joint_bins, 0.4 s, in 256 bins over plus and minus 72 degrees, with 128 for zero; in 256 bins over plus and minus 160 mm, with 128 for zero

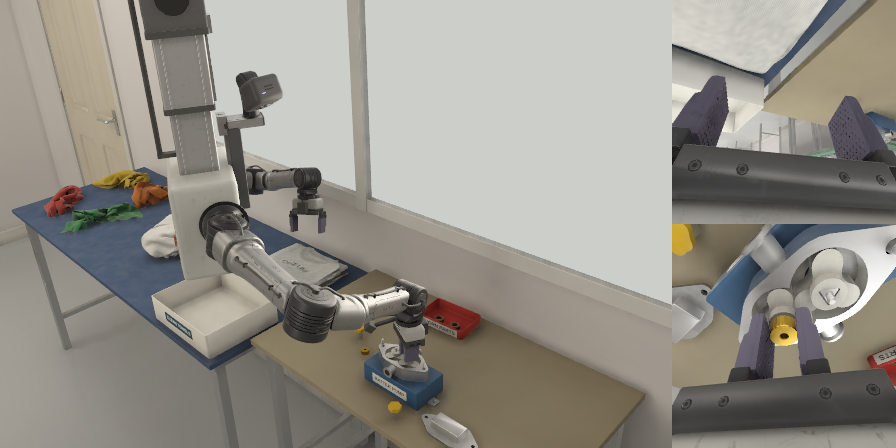R joints 78 73 -99 105 81 -72 33, 451 -439 121, 0 0 -100, 0 100 0, 23. L joints 33 57 -39 136 85 -95 117, 326 221 190, -13 -32 -94, 79 -61 9, 94. Torso joints 425. Base. Camera -3 -1705 1173, 19 87 -45, 97 -25 -6

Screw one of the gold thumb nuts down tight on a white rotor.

126 128 130 128 127 128 218 34 128 128 128 128 128 128 128 255 129 128 128 128
